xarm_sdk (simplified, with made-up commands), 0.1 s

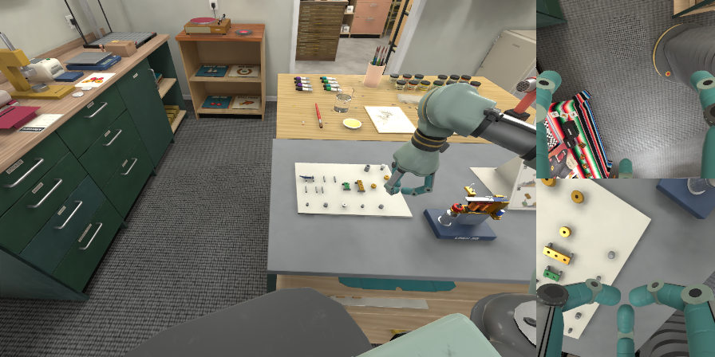R 377 -478 115, -3 2 -100, -94 35 3, 11, tips 0 -14 132, 11 6 131, -11 7 131. L 336 443 398, 0 0 -100, 0 -100 0, 142, tips 0 82 147, 71 -41 147, -71 -41 147. Base. Head -18 45. Camera 101 -26 566, 67 -22 -71, -31 -95 0
right.set_servo_cartesian([376.8, -477.7, 114.7, 178.2, 0.5, -110.5])
right.set_gripper_position(64)
right.move_thumb(0.0, -14.5, 131.6)
right.move_index(11.1, 6.4, 131.2)
right.move_middle(-11.1, 6.6, 130.9)
left.set_servo_cartesian([335.7, 442.8, 397.7, -180.0, 0.1, 0.1])
left.set_gripper_position(850)
left.move_thumb(0.0, 82.0, 146.6)
left.move_index(71.1, -41.0, 146.5)
left.move_middle(-71.1, -41.1, 146.5)
base.move(0.0, 0.0, 0.0)
head.move(-18.1, 45.0)

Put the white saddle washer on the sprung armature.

right.set_servo_cartesian([410.8, -425.4, 85.5, 179.1, 0.2, -110.4])
right.set_gripper_position(88)
right.move_thumb(0.0, -15.8, 132.6)
right.move_index(13.2, 7.6, 133.0)
right.move_middle(-13.1, 7.3, 132.3)
left.set_servo_cartesian([336.0, 442.7, 397.6, -180.1, 0.0, 0.1])
base.move(0.1, 0.1, 0.0)
head.move(-18.0, 45.0)
